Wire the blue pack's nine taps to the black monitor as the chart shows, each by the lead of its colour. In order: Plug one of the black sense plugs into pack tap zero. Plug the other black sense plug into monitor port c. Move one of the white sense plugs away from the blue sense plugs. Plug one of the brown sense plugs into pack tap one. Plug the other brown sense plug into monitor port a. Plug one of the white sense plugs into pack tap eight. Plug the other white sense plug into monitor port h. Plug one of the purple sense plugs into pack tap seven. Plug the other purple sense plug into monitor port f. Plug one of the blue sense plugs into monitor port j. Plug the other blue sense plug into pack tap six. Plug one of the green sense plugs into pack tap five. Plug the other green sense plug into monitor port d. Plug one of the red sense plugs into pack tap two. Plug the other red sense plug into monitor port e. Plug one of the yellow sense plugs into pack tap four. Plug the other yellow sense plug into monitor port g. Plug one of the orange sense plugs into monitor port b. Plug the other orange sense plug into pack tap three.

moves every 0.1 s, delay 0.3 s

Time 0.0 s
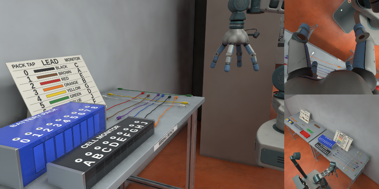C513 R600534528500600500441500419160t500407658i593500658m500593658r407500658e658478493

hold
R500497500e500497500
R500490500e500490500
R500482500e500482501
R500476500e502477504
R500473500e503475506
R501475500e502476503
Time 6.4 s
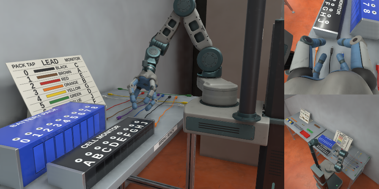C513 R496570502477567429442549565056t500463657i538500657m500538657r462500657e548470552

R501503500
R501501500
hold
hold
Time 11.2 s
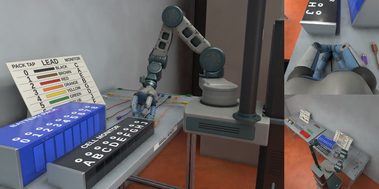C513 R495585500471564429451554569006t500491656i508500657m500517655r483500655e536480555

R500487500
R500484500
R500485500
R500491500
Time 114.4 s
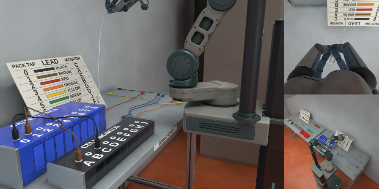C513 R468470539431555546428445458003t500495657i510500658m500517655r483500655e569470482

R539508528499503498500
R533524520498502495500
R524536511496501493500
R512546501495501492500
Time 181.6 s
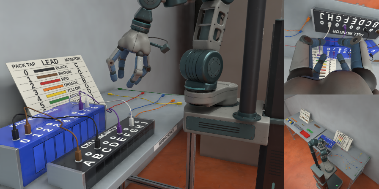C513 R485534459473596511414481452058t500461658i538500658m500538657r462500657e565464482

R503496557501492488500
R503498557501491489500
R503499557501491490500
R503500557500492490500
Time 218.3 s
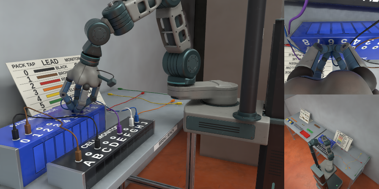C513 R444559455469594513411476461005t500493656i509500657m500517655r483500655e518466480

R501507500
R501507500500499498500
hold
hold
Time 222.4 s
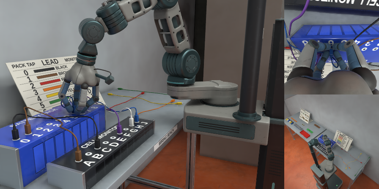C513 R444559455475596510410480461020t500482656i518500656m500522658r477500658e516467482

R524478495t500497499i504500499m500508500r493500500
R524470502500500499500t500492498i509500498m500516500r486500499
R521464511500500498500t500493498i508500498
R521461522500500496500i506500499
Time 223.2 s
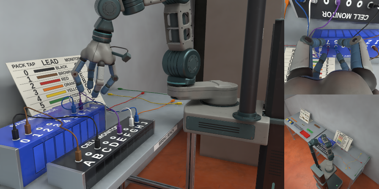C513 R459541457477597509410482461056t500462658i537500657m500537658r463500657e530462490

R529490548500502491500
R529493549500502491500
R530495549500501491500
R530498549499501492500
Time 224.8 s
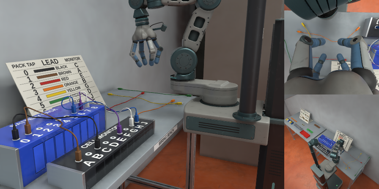C513 R507530537515599498407514466058t500461658i538500657m500539658r462500657e567465525

R534506544499500497500
R537506541500500496500
R540506539500500495500
R540506540499500495500
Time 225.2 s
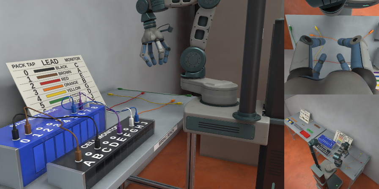C513 R519532558521598494407518467058t500461658i538500657m500539658r462500657e571462536

R538506540499499495500
R536508541500499494500
R535509543500499492500
R534512543499499491500
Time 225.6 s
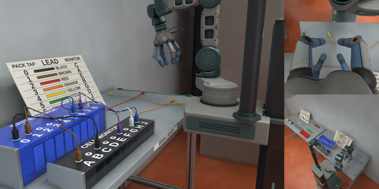C513 R536534575526596492409522466058t500461658i538500657m500539658r462500657e574461545

R533516542497499490500e471506524
R531523540496499489500e469510530
R526530537495499487500e468517537
R521538532493499486500e467525543
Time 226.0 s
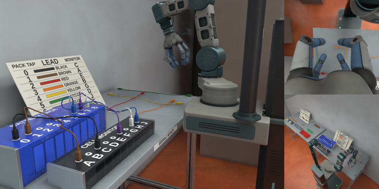C513 R552537593535593490412530464058t500461658i538500657m500539658r462500657e566463552

R517544527493499486500e467531546
R512548522493500487500
R509547518494500489500
R506542514495500492500
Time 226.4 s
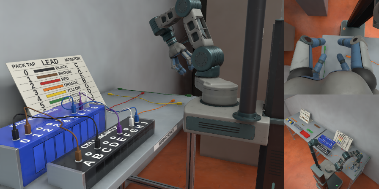C513 R564550608551584482418541460058t500461658i538500657m500539658r462500657e553470568

R503534511497500494500
R502526508499500496500
R501519506499500498500
R501512504
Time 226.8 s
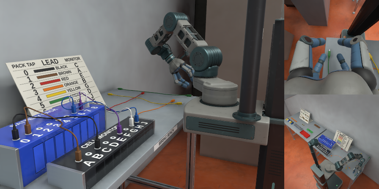C513 R569569616563573473425549455058t500461658i538500657m500539658r462500657e541486585

R500507502
R499503501
R500501500500500500500
R500500500
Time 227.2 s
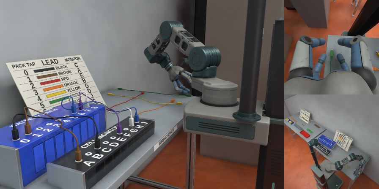C513 R570578619566569471427551454058t500461658i538500657m500539658r462500657e538495590

hold
Rt500507500i493500500m500492500r507500500
R499501500t500512500i488500500m500487500r512500500
R499502500500499500500t500512500i488500500m500487500
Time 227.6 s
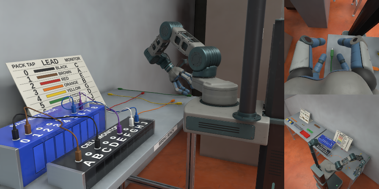C513 R570579619566569471427551454058t500461658i538500657m500539658r462500657e538495590

R499502500t500503499i495500499m500495498r504500499
R499501500t500511496i484500494m500484493r516500494
R499502500500499500500t500504499i495500498m500494498r505500498
R499502500t500511496i486500494m500485494r514500494
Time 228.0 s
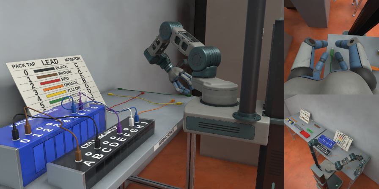C513 R570579619567569472428551453036t500473658i528500657m500527658r472500657e538495590

R499502500t500496502i506500503m500507503r494500503
R500503501t500502499i496500499m500497499r504500499
R500506500t500494503i508500504m500509504r493500504
R500509500m500505503
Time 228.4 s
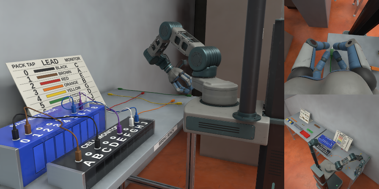C513 R569580619567569472428551453017t500480655i517500653m500516653r482500653e537495590

R500510500r495500503
R500509500t500503501i498500502m500498502r502500502
R500507500i497500501r503500501
R500505500500499500500t500505500i496500501m500496501r503500501
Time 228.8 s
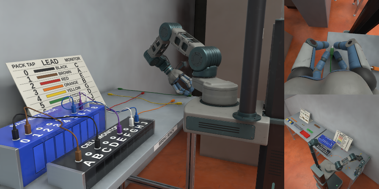C513 R569583619567569472428551453028t500475657i523500656m500523657r477500656e537497591

Rt500506500i494500500m500502501r497500501
Rt500506500i494500500r497500501
Rt500505500i494500500
Rt500506500i494500500
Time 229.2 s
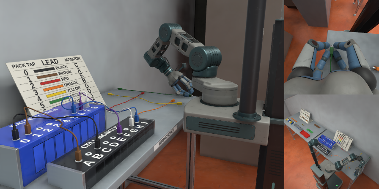C513 R569585619567569473428551453020t500479658i521500658m500519657r481500657e537498591

Rt500506500i494500500m500503501
Rt500506500i494500500
Rt500506499i494500499
Rt500503499i497500499m500501501r498500501
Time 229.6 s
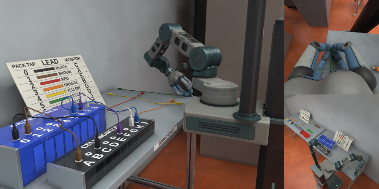C513 R569585619567569473428551453014t500487658i514500658m500519657r481500656e537498591

Rt500507496i489500494m500492497r507500497
Rt500514490i478500485m500481490r519500490
R501502500t500521485i468500476m500471482r529500482
R501501500t500521485i468500475m500471480r529500481
Rt500520487m500471481
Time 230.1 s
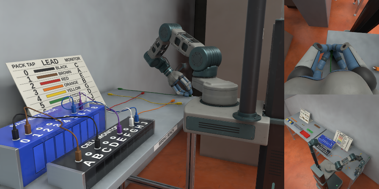C513 R569585619567569473428551452010t500490658i511500658m500519656r481500656e537497591

Ri469500476
R500497500r528500482
R500494500
R500490500
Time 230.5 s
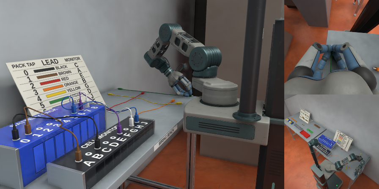C513 R569585619567569473428551452005t500492656i509500657m500517655r483500655e537498591

R500487500
R500485500
R500485500
R500491500
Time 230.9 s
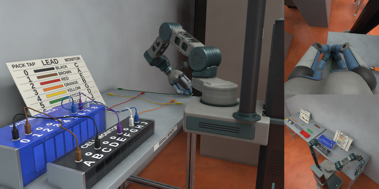C513 R569582619567569473428551452005t500492656i509500657m500517655r483500655e537496590

hold
hold
R500500499
hold
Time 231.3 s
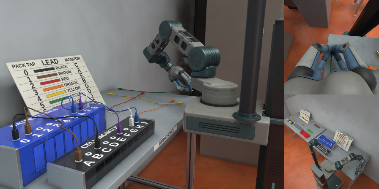C513 R569577619567569473428551452005t500492656i509500657m500517655r483500655e537494589

hold
hold
hold
hold
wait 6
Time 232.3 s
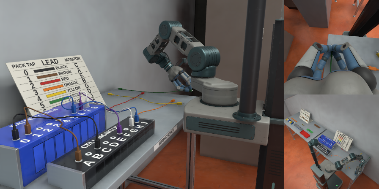C513 R569577619567569473428551452005t500492656i509500657m500517655r483500655e537494589

R498495500501500501500
R494489501502500502500
R488479501504499504500
R482470502506498507500
R478461505508498510500
R475456507510498512500e505468474
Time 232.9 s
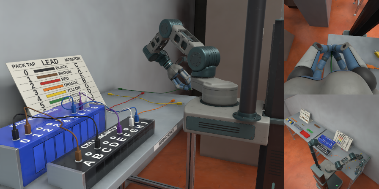C513 R567574619566571474427550453005t500492656i509500657m500517655r483500655e537492588

R473454509512498513500e505469472
R473454510512498514500
R474454509512498514500
R473455508512498514500e507481473
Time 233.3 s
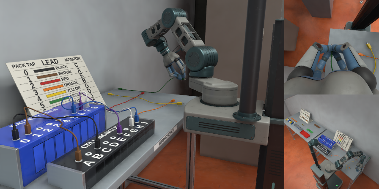C513 R557557622554583487421544457005t500492656i509500657m500517655r483500655e539480579

R471455505513498514500e506483472
R470454503513498514500e504486473
R471455503512498514500e503489476
R469456503512497514500e501491477
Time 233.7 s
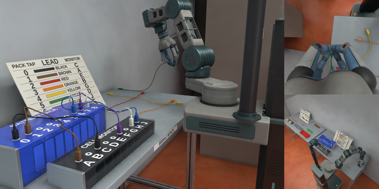C513 R545538626535593505414534462005t500492656i509500657m500517655r483500655e543470567

R469456502512497514500e501493479
R470455501511498514500e501495482
R470455500511498514500e500495483
R470455498511498513500e500496483
